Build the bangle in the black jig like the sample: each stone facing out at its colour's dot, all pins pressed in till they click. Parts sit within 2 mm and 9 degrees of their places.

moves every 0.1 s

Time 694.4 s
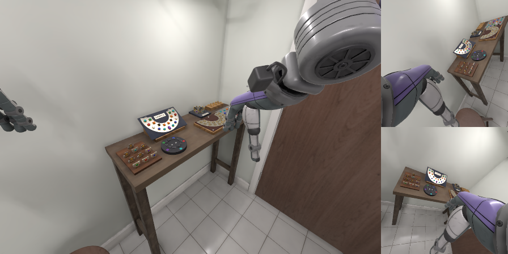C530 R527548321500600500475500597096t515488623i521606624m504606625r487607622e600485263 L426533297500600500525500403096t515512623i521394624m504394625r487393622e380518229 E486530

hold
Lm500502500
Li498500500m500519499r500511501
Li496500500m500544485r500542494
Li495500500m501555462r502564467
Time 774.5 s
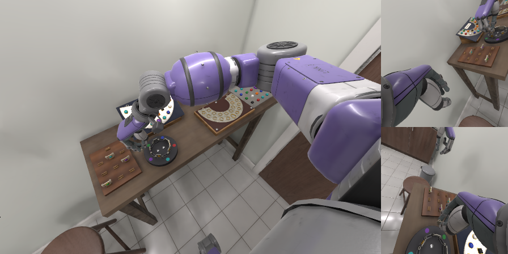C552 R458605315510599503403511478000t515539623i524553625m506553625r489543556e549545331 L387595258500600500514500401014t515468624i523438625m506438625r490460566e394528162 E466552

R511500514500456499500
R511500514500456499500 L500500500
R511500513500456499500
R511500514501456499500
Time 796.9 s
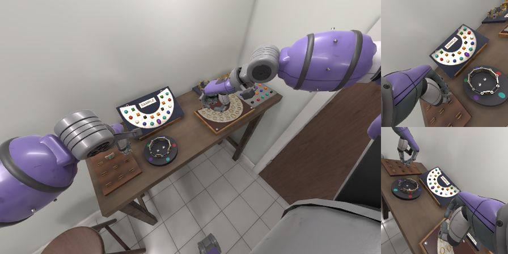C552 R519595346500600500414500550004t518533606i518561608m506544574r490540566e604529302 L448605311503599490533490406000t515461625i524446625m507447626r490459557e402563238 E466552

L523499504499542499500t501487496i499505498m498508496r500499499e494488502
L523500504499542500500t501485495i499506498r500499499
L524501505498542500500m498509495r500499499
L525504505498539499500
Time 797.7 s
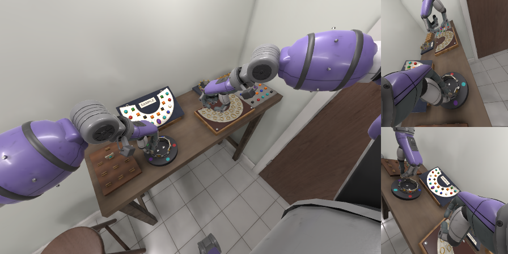C552 R519595346500600500414500550004t518533606i518561608m506544574r490540566e604529302 L465609314492599489445487417000t515460625i523446625m506448626r490457556e404560244 E466552

hold
L500501500
Li499504499
hold
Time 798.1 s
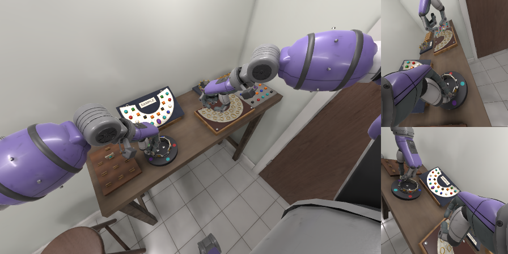C552 R519595346500600500414500550004t518533606i518561608m506544574r490540566e604529302 L465611314493599489445487418000t515461625i524446625m506448626r490457556e405560244 E466552

hold
hold
hold
L500500500500503500500
L500501500501508499500
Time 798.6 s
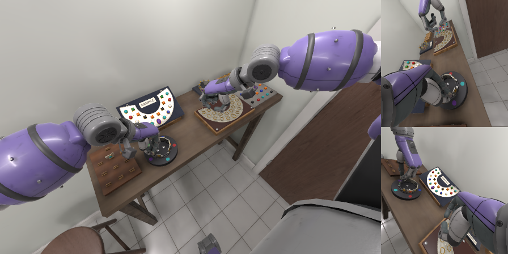C552 R519595346500600500414500550004t518533606i518561608m506544574r490540566e604529302 L465611314493599489444487418000t515461625i524446625m506448626r490457556e405560244 E466552

L500503500501509498500
L500504500500506499500
L500504500
L500504500
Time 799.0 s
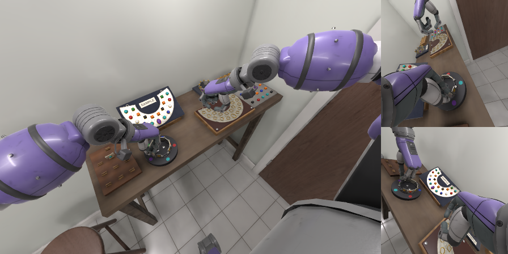C552 R519595346500600500414500550004t518533606i518561608m506544574r490540566e604529302 L465612314493599491437488423000t515461625i524446625m506448626r490457556e405561244 E466552

L500504500
L501502501
L502500502
L502500502
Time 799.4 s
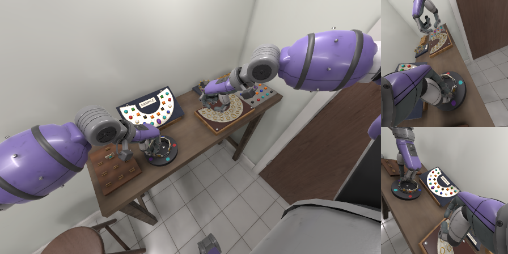C552 R519595346500600500414500550004t518533606i518561608m506544574r490540566e604529302 L465613314493599490437488423000t515461625i524446625m506448626r490457556e405561244 E466552

L501501502
L500503501t500489496i499505498m500505498
L500504500
L500505500
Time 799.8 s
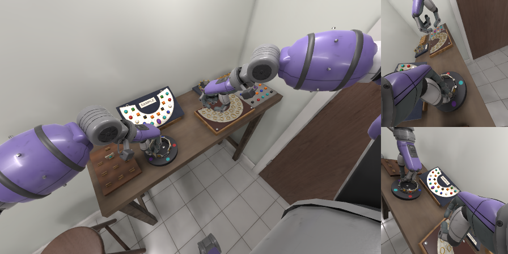C552 R519595346500600500414500550004t518533606i518561608m506544574r490540566e604529302 L465614315493599490437488423000t515461625i524446625m507447626r490457556e406562244 E466552

L500506500
hold
L500502500
hold
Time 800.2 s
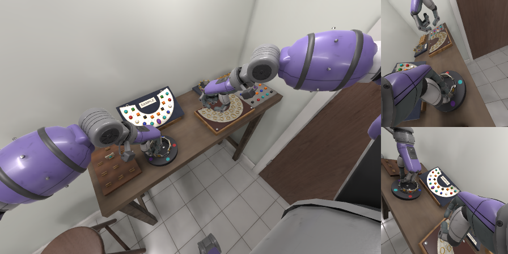C552 R519595346500600500414500550004t518533606i518561608m506544574r490540566e604529302 L466615315493599491437488423000t515461624i523446625m507447626r490457556e406562244 E466552

hold
Lt500493498i499503499m499504498
Lt500499500i500501500m500501500
Lt500501500i500499500m500499500
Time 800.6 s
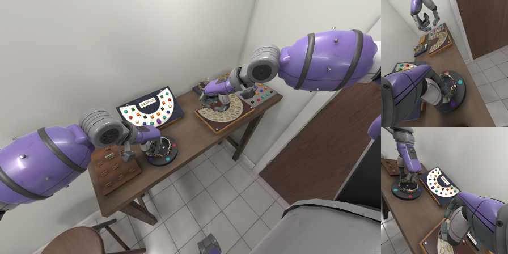C552 R519595346500600500414500550004t518533606i518561608m506544574r490540566e604529302 L466615315493599491437488423000t515462625i523446625m507447626r490457556e406562244 E466552

L500501500t500501500i500498500m500498500
Lt500502500i500497500m500497500
Lt500502500i500497500m500497500
Lt500507499i500493500m500491499r500501503
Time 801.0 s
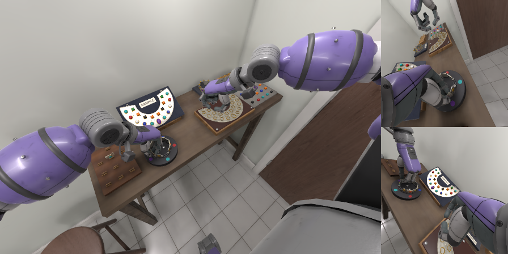C552 R519595346500600500414500550004t518533606i518561608m506544574r490540566e604529302 L466616315493599490437488423005t515464625i523443625m507444626r490457556e406562244 E466552

Lt500506499i500495500m499493499r500502506
Lt500503499r500503507
Lm499499500r500501506
L500496500t501499501r500500504
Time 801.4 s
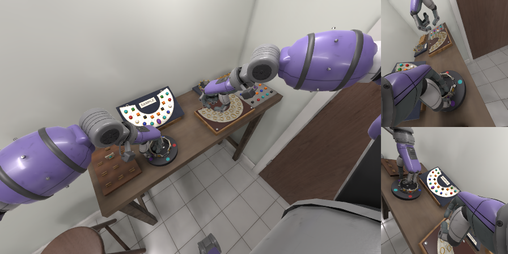C552 R519595346500600500414500550004t518533606i518561608m506544574r490540566e604529302 L466616315493599490437488423016t515469624i523438625m506437625r490460563e406562244 E466552

L500487500e496491501
L495478500501497500500e493487499
L484473499501489500500r500500501e488486493
L473476498500480500500
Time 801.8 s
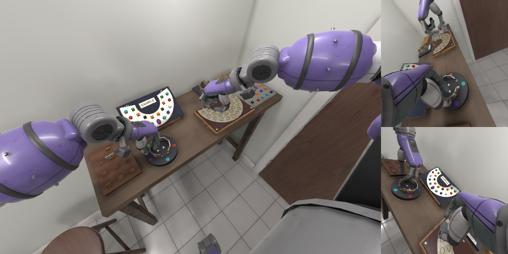C552 R519595346500600500414500550004t518533606i518561608m506544574r490540566e604529302 L463608315493599491442489419015t515468625i523438625m506438626r490459565e403559243 E466552

L468487498500471499500
L466495498501465499500
L468500498501463500500
L469500498500462500500
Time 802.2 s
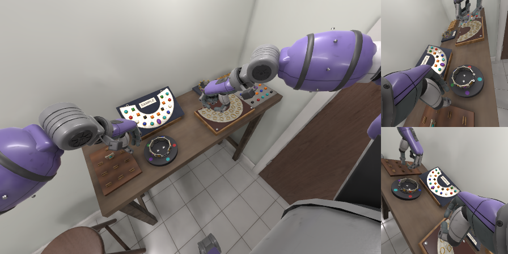C552 R519595346500600500414500550004t518533606i518561608m506544574r490540566e604529302 L450605314499599490483490402015t515468625i523438625m506438625r490459566e399559236 E466552

L470500499500461500500
L470501498501462501500e500504496
L468501498501462501500e500502498
L467503498500466501500
